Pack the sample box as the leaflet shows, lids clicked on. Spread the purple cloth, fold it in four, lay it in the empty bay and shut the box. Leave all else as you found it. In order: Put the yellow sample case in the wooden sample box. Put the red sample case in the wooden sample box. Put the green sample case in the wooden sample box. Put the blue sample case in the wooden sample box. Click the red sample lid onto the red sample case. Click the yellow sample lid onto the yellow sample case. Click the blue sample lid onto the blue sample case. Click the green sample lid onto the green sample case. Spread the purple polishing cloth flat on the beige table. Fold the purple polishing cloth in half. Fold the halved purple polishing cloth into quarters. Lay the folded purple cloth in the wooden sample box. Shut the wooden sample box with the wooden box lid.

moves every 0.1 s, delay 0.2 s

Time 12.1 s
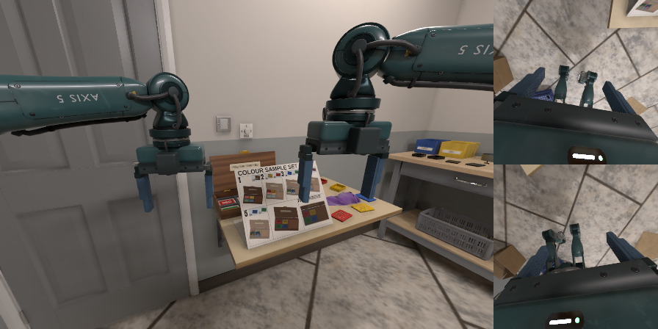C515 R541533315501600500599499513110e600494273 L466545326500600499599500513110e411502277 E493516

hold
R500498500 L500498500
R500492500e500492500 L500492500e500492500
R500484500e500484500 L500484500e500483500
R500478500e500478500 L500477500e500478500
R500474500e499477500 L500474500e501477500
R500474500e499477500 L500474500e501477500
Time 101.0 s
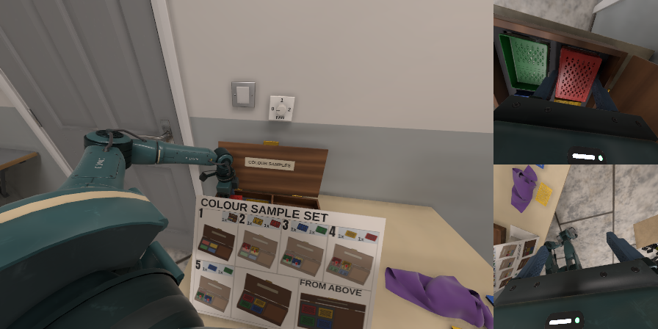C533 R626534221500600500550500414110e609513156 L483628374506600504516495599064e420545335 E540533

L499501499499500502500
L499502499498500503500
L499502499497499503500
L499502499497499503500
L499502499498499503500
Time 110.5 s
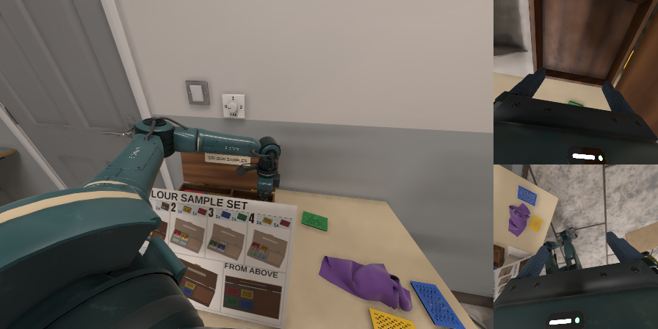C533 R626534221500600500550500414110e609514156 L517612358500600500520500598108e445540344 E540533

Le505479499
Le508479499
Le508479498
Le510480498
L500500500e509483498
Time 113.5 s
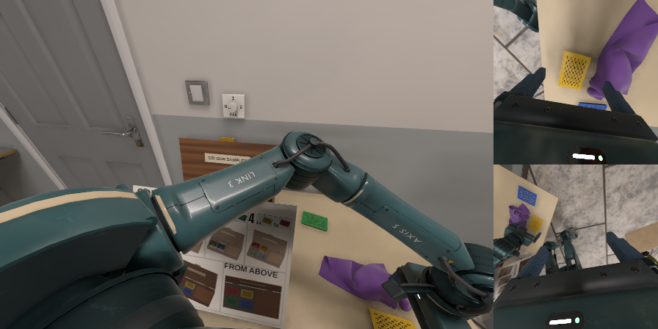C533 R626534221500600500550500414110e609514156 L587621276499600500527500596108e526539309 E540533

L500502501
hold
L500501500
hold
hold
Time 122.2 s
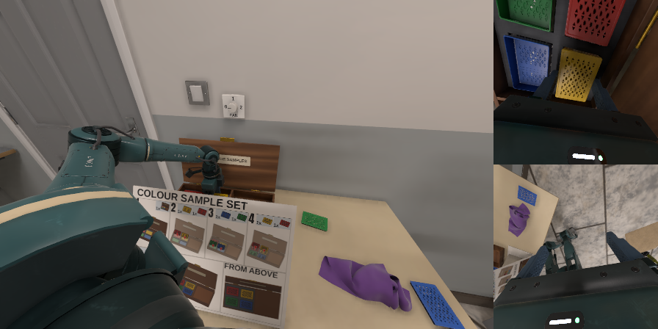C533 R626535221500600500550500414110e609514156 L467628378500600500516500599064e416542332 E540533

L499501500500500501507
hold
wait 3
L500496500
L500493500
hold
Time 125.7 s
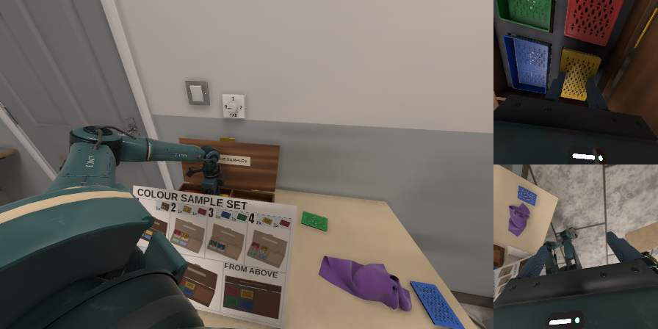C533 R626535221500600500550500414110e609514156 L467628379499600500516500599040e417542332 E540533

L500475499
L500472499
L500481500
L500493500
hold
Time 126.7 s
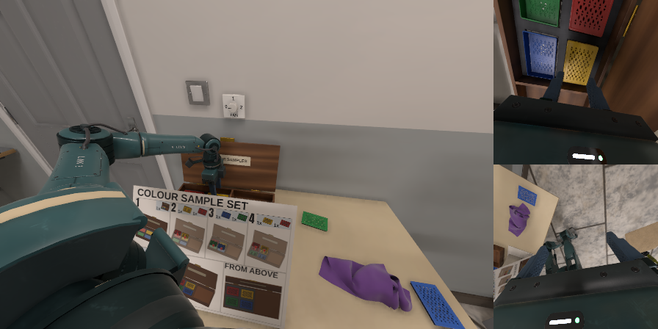C533 R626534221500600500550500414110e609514156 L474615375501600500525500597053e416540332 E540533

L549493478500519500500e528491516
L546493480500517500500e530491515
L529496486500511500500e519495509
L510498495
hold
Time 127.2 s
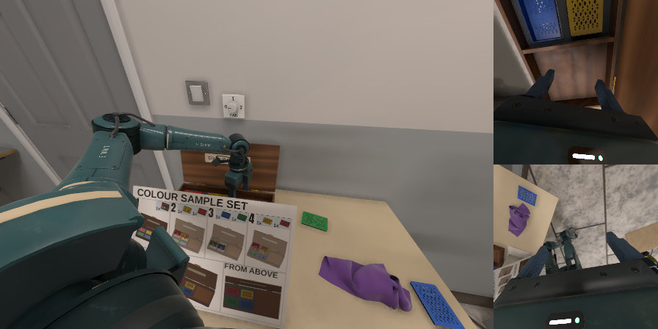C533 R626535221500600500550500414110e609514156 L496612365500600500553500585078e429536339 E540533

hold
hold
hold
B501498495
B504492482
B508484464
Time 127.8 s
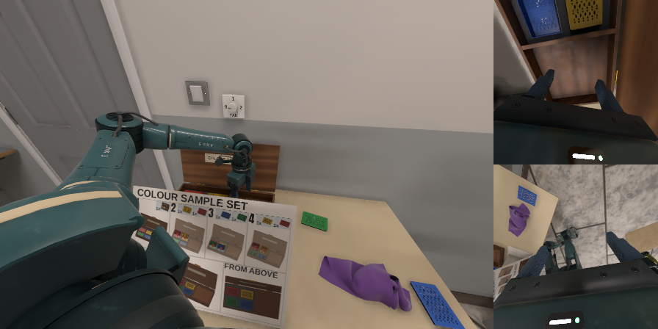C533 R626535221500600500550500414110e609514155 L497612365500600500553500585078e430536339 E540533

B511477449
B512473440
B512473440
B510477448
B507484463
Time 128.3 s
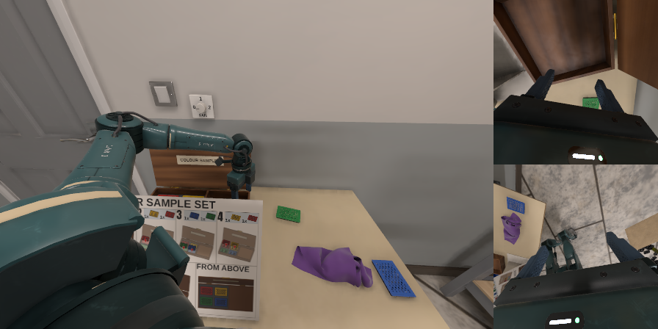C533 R626535220500600500550500414110e609514153 L497612365500600500553500585078e433536340 E540533

B504493482
hold
hold
hold
hold
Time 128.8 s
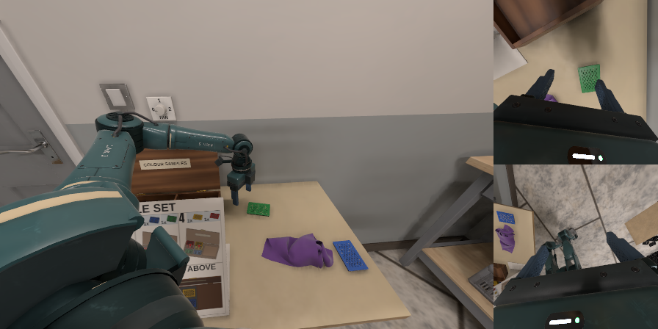C533 R626535221500600500550500414110e609514156 L496612365500600500553500585078e429536339 E540533

hold
hold
L514502493500504500500
L531503486500509500500
L547504479500514500500
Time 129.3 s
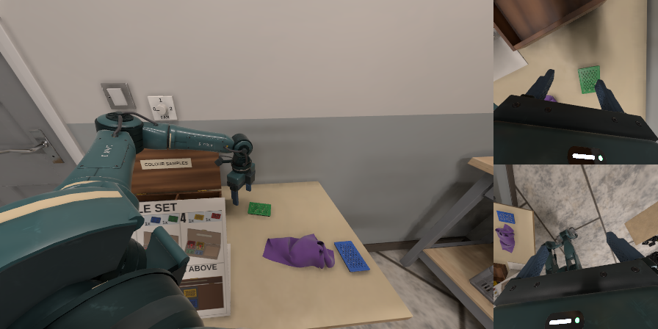C533 R626535221500600500550500414110e609514156 L497612365500600500554500584078e430536340 E540533

L555505476500516500500
L559506473500517500500e554497511
L559506473500517500500e556498507
L559506473500517500500e557503503
L559506473500517499500e558504498
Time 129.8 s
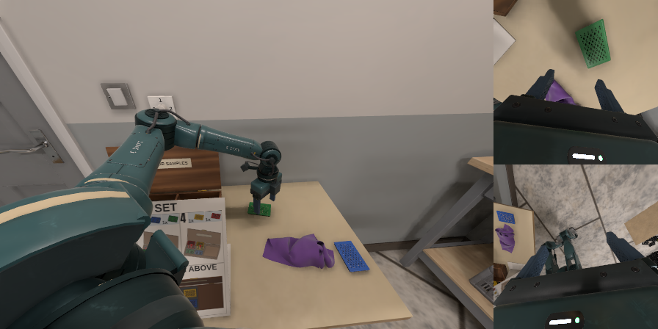C533 R626535221500600500550500414110e609514156 L524615353500600500574500567078e456535345 E540533

L559506473500518499500
L558506473501518500500
L558505473500517500500
L559506473500517499500
L559506474500517499500
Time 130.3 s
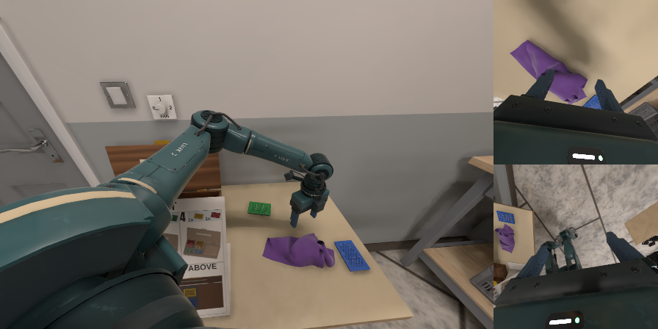C533 R626534221500600500550500414110e609513156 L555617338499600500592501539078e487538341 E540533

L557506474500517499500
L549505478501515499500
L538504483501511499500
L521503492501506500500
L507502498
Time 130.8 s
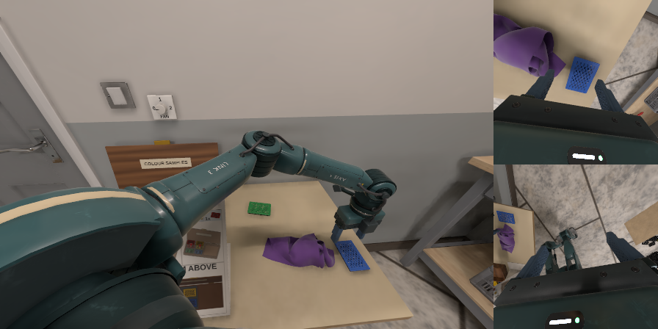C533 R626534221500600500550500414110e609513156 L584620325500600500599500511078e513546325 E540533

L500502501500500499500
hold
L500501501
hold
hold
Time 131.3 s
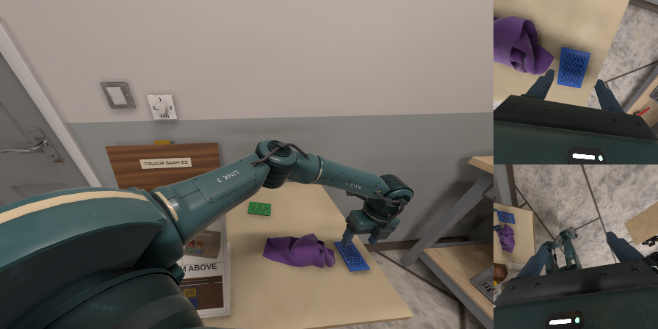C533 R626534221500600500550500414110e609513156 L587621324500600500600500508078e514547324 E540533

L503507499500500500530
L505514498500499500500
L506520497
L505522497
L503522498500499500500
L502519499
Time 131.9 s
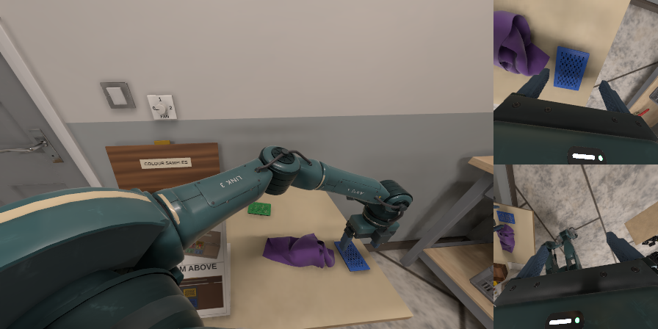C533 R626534221500600500550500414110e609513156 L589628323500600500600500509104e517552320 E540533

L500513500
L500507500
L500504500
hold
L500500500
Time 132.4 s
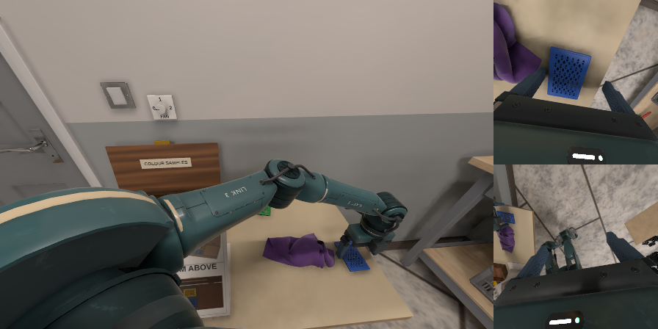C533 R626534221500600500550500414110e609513156 L590635322500600500600500510108e519556318 E540533

hold
L500499501500500500460
L500500500500500500460
L500500500500500500460
L500500500500500500460
L500500500500500500467
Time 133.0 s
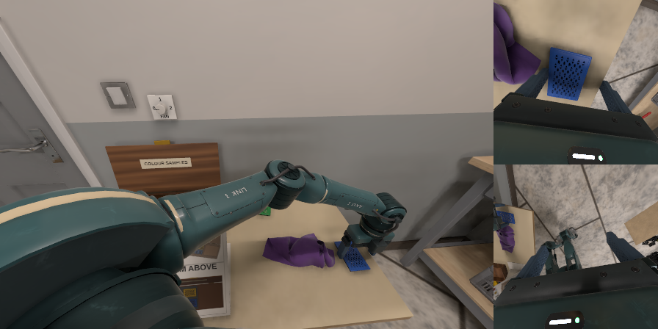C533 R626534221500600500550500414110e609513156 L590635322500600500600500509090e519556318 E540533

hold
hold
hold
hold
L500500500500500500492
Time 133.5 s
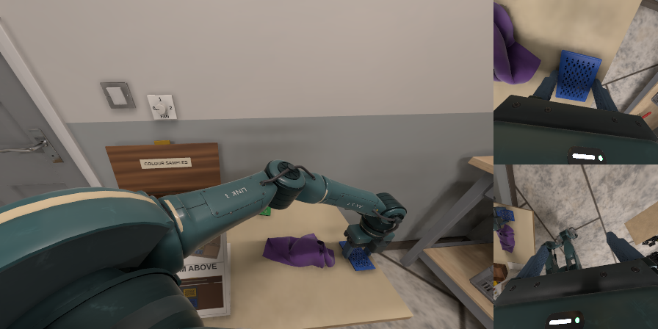C533 R626534221500600500550500414110e609513156 L590635322500600500600500509064e519556318 E540533

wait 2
L500489500
L498477501
L490468504500496500500
L478466508500491500500
L461473514500485500500e463472535
L446482518499480501500e450474538
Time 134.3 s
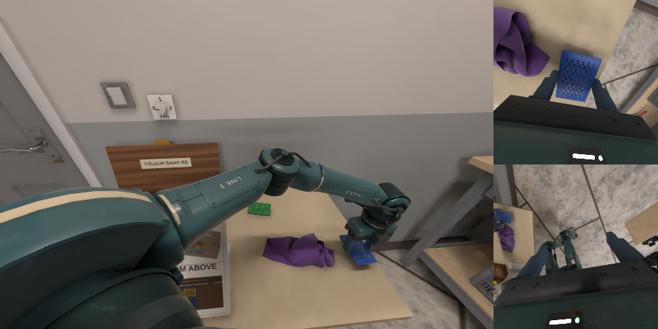C533 R626534221500600500550500414110e609513156 L585623324501600500599499515064e513547325 E540533

Re500499499 L439487520499477501500e444478535
L438487521499477501500e441483529
L438487521499477501500e439485523
L439488521499477501500e440486517
L448490518500480501500e450488510
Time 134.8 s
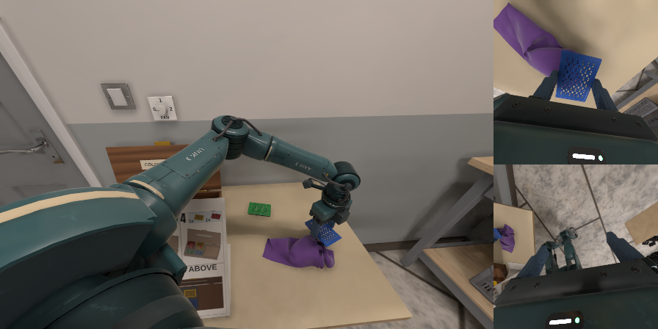C533 R626535221500600500550500414110e609514156 L555616334501600500585499552064e483537342 E540533

L460492514500485501500
L478496507500491501500
L492499503
hold
hold
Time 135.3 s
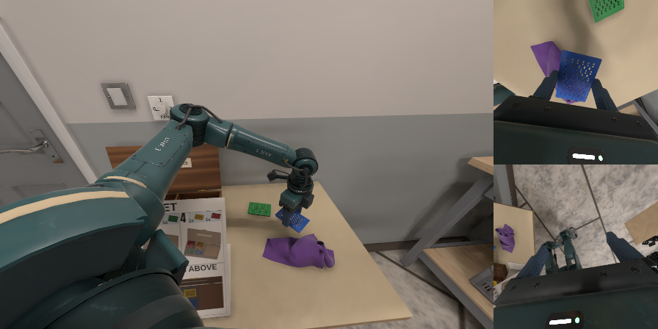C533 R626535221500600500550500414110e609514156 L538612340500600500571500570064e467533345 E540533

hold
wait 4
B499502502
B496506506
L499501501 B492512512
B487519518
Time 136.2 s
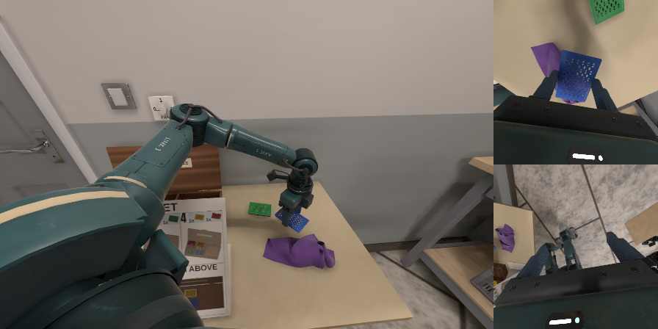C533 R626535221500600500550500414110e609514156 L538612340499600500571500570064e466533345 E540533

B483525523
B480529527
B478532531
B477534533
B476535533
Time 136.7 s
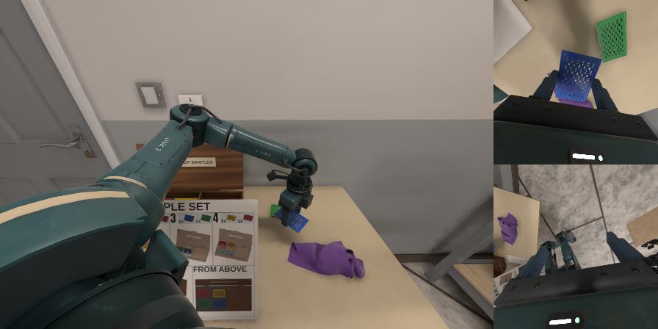C533 R626535221500600500550500414110e609514156 L538612340500600500571500570064e466533345 E540533

B477534532
B478531530
B481528527
B484523523
B488518518
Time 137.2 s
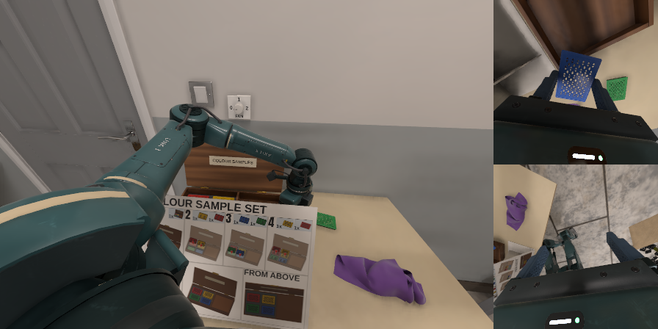C533 R626535221500600500550500414110e609514156 L538612340500600500571500570064e467533345 E540533

B492512512
B496506506
hold
hold
hold
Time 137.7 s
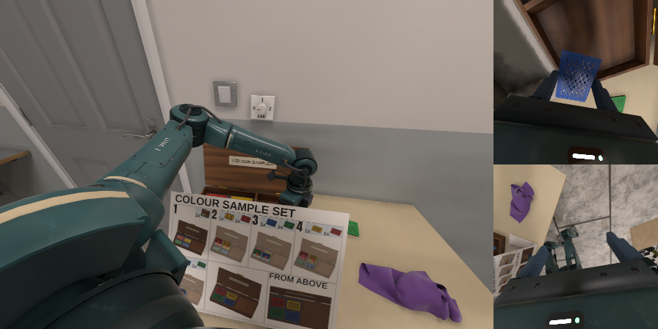C533 R626535221500600500550500414110e609514156 L538612340500600500571500570064e467533345 E540533

hold
hold
hold
L486502505500495500500
L469504510500489500500
L454507515500485500500
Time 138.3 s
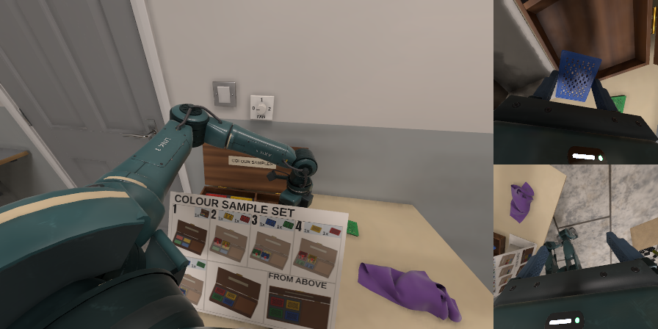C533 R626535221500600500550500414110e609514156 L537612341500600500571500571064e465533345 E540533

L446508517500482500500
L442508519500480500500
L441508519500480500500
L441509519499480500500e447505483
L443509519499480500500
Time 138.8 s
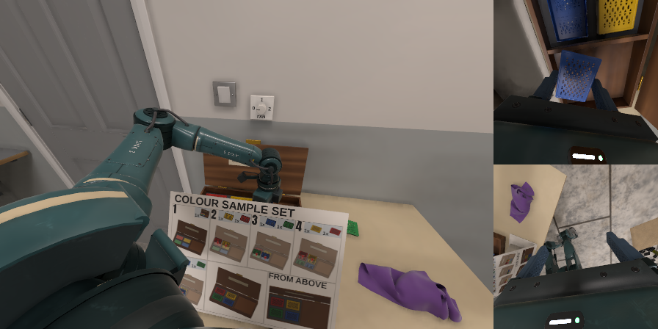C533 R626535221500600500550500414110e609514156 L511616349500600500545500589064e437537342 E540533

L451507516500483501500
L462506512500487501500
L479504507500493501500
L493502503
L499501500
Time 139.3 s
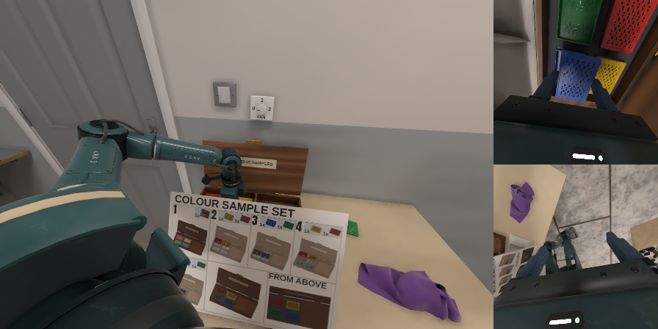C533 R626535221500600500550500414110e609514156 L486620357500600500517500599064e418540333 E540533

L500501500
L500501500
hold
hold
hold
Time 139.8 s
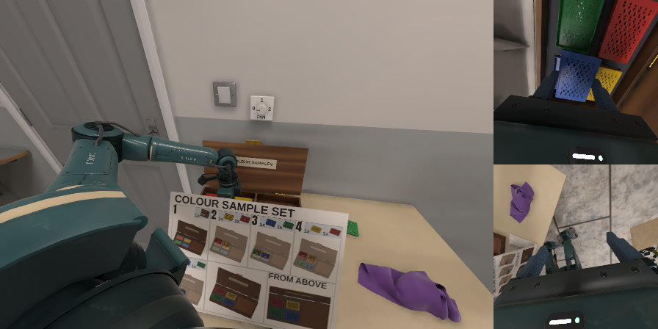C533 R626535221500600500550500414110e609514156 L485621358500600500516500599064e419540334 E540533

hold
L501500499
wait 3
L510504492502500497500
L518509485504500494500
L515513487504500495500
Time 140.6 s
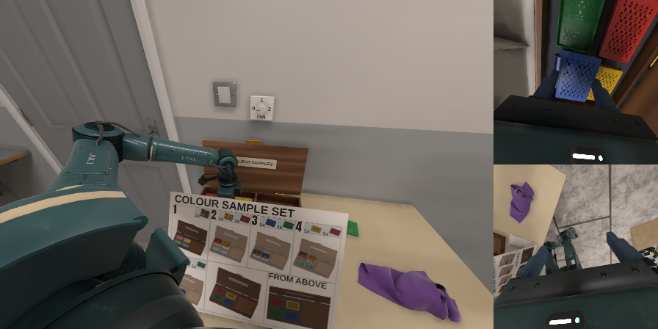C533 R626535221500600500550500414110e609514156 L487621356501600501516499599064e419540334 E540533

L508514494
L503512498
L501507500500500499500
L500505500
L499504500
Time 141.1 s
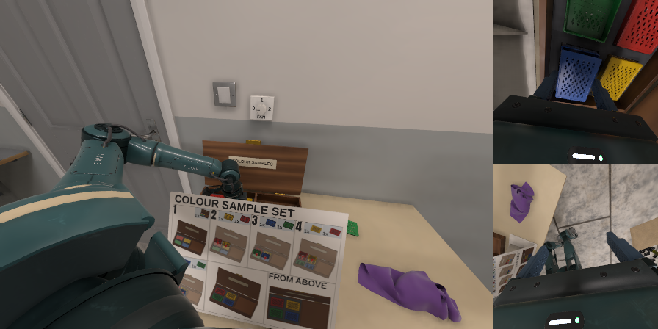C533 R626535221500600500550500414110e609514156 L491627353506600504516495599064e421542335 E540533

hold
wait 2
L500500500
L500499500
L499498499
L498499498
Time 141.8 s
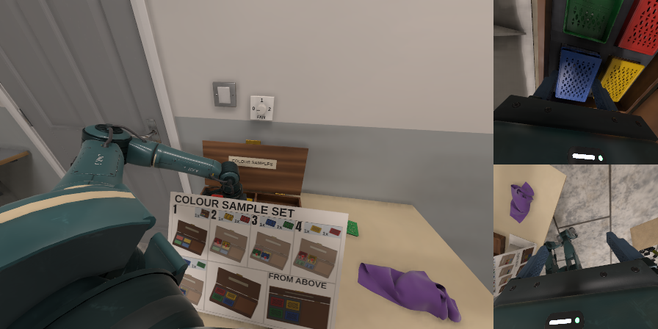C533 R626535221500600500550500414110e609514156 L491628353506600505516495599064e421542335 E540533

L497500498
L497500498
L498501499499500501500
L499501500499500502500
L500502500498500503500
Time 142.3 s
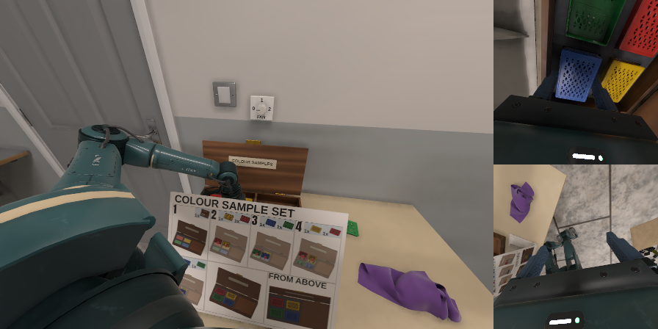C533 R626535221500600500550500414110e609514156 L490628352506600504516495599064e420542334 E540533

L500502499498500503500
L500502499498500503500
L500501499498500503500
L500501500
L501501500
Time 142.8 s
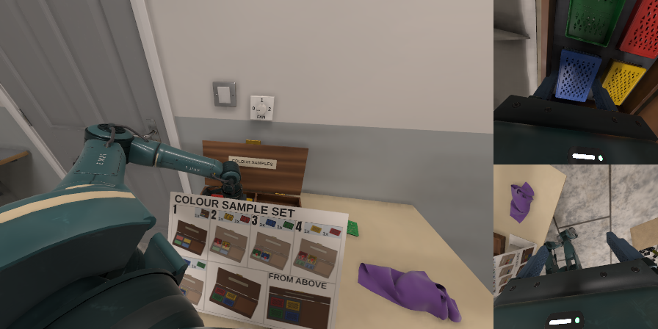C533 R626535221500600500550500414110e609514156 L490629352501600501517498599064e423542336 E540533

hold
hold
hold
L500500500500500500510
L500500500500500500507
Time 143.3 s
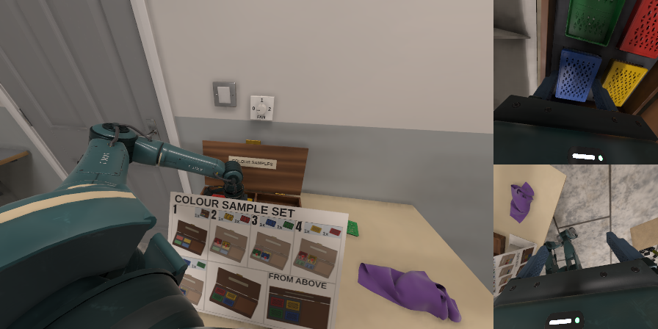C533 R626535221500600500550500414110e609514156 L490629352500600500517500599064e423542336 E540533

hold
hold
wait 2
L500497500
L500494500
L500495500
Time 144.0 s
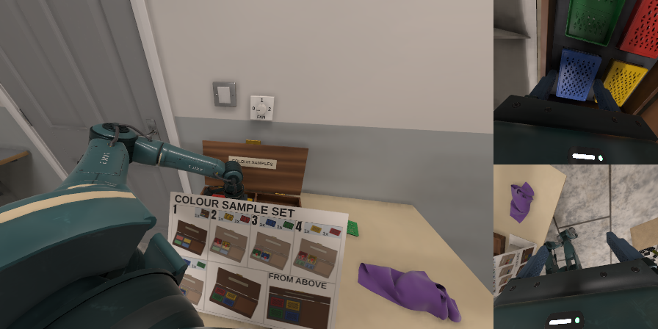C533 R626535221500600500550500414110e609514156 L490628352500600500517500599071e423542336 E540533

hold
hold
L500500500500500500469
hold
hold
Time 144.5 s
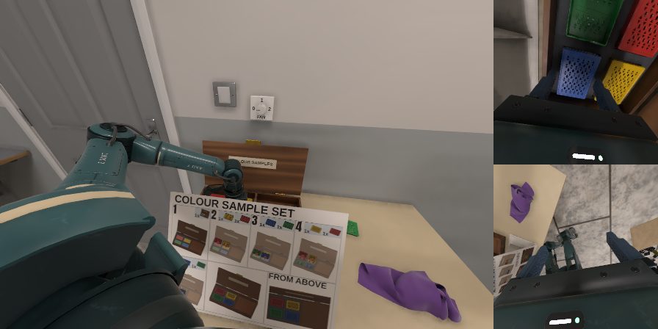C533 R626535221500600500550500414110e609514156 L490627352500600500517500599065e423541336 E540533

L500501500
hold
hold
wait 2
Re500501500 L500501500e502497501
L500503500
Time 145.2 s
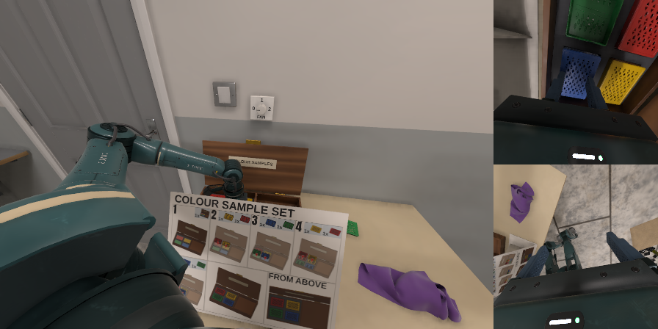C533 R626535221500600500550500414110e609514156 L490627352500600500517500599040e423541336 E540533

L500505500
L500506500
L500507500
L500510500
L499512500
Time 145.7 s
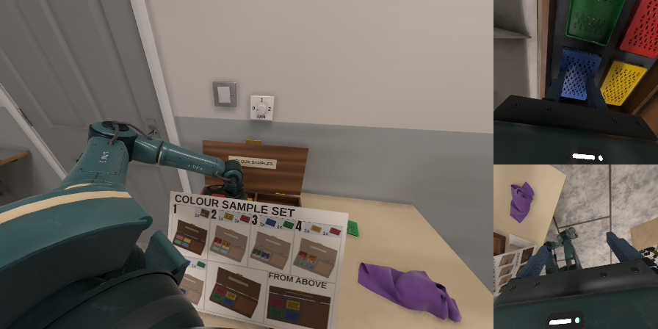C533 R626535221500600500550500414110e609514156 L490628352500600500517500599040e424541337 E540533

L499514500
L500501501
L500501500
hold
hold
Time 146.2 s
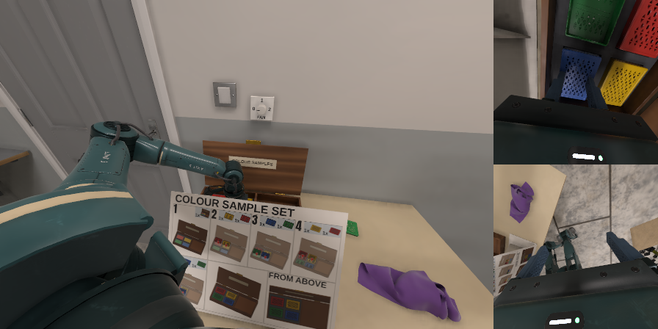C533 R626535221500600500550500414110e609514156 L490628352500600500517500599040e424541337 E540533

hold
hold
L499494499
L499485499
L500475500
L500471500
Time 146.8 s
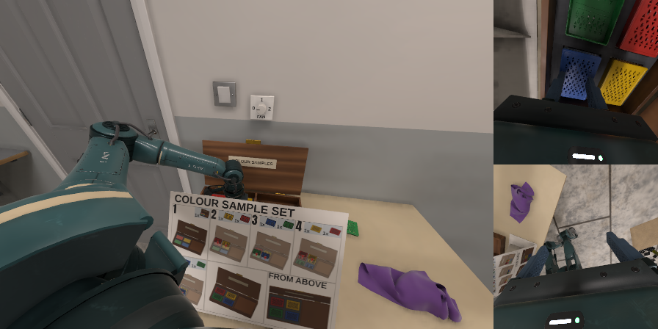C533 R626535221500600500550500414110e609514156 L490627352500600500517500599040e423540336 E540533

L500480500
L500493500
hold
hold
hold
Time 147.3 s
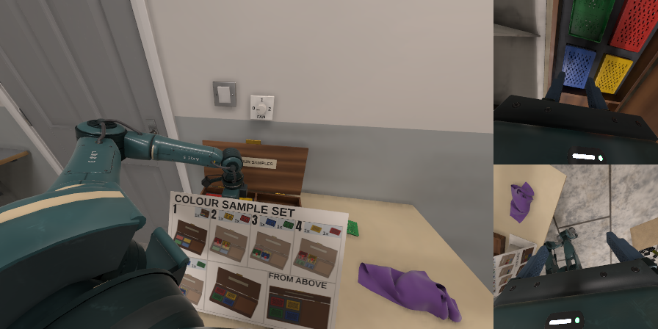C533 R626535221500600500550500414110e609514156 L490617352500600500517500599040e420539335 E540533

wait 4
L515490511499499500538
L528481520
L524485515500499500500
L509495505
hold
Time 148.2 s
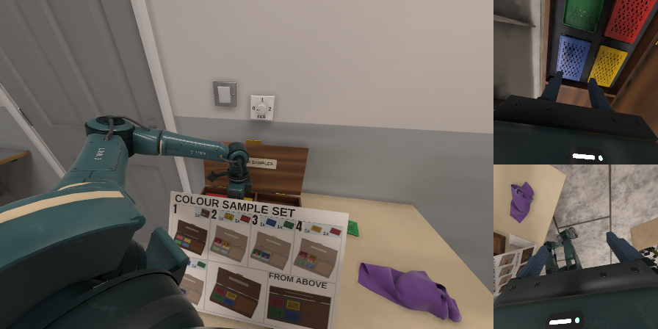C533 R626535220500600500550500414110e609514156 L497612357500600500516500599058e428537338 E540533

hold
hold
hold
hold
B501498498
B504493492
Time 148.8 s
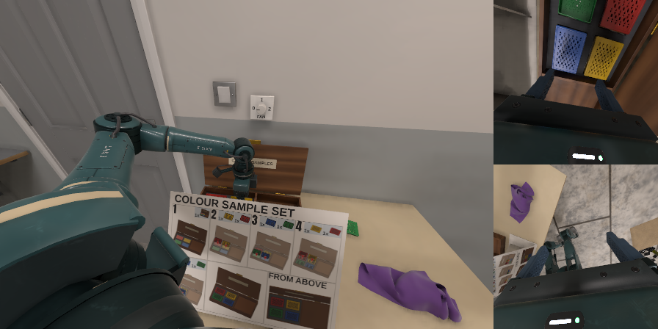C533 R626535221500600500550500414110e609514156 L498612358500600500515500599078e428537339 E540533

B508486484
B511479475
B514473468
B516468463
B518466461
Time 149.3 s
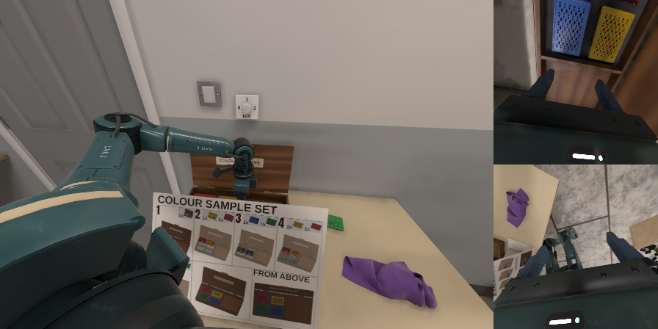C533 R626535220500600500550500414110e609514156 L498612357500600500515500599078e428537338 E540533

B518466460
B517467462
B515470465
B513475471
B510481477
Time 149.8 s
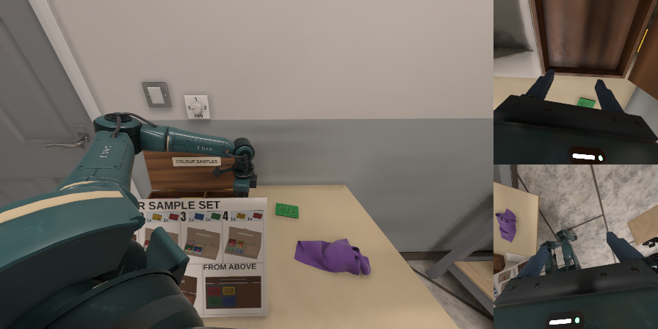C533 R626535221500600500550500414110e609514156 L498612358500600500515500599078e428537339 E540533

B506488486
hold
hold
hold
hold
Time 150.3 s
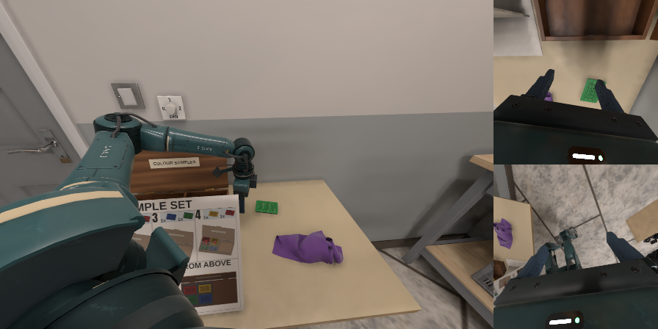C533 R626535221500600500550500414110e609514156 L498612358500600500515500599078e428537339 E540533

hold
hold
hold
L517506511
L533512522500499500500
L541514527
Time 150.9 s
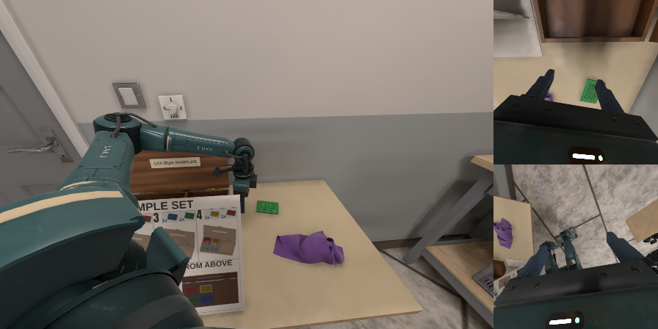C533 R626535221500600500550500414110e609514156 L499612358500600500515500599078e431537340 E540533

L541514527
L540514527
L538513525500499499500
L524508516
L509503506
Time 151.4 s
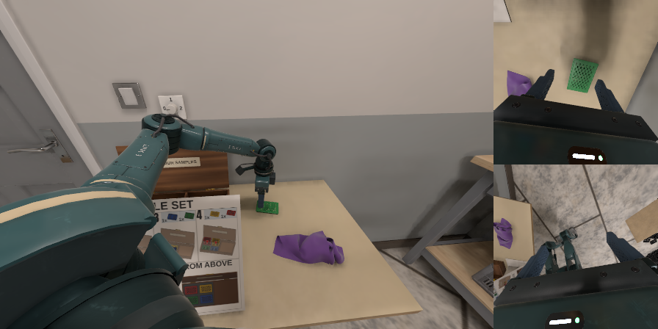C533 R626535221500600500550500414110e609514156 L519620372500600499514501599078e456541346 E540533

L501500501501500500500
hold
Le502496500
Re500499501 Le503490500
Le505484499
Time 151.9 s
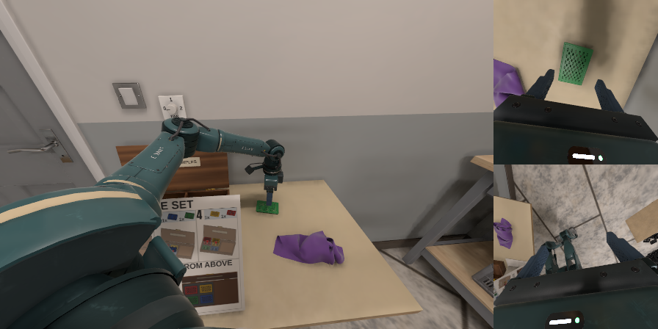C533 R626535221500600500550500414110e609514156 L524622375500600500513500599078e459541346 E540533

Le507484499
Le508482498
Le509484498
hold
Le504494499
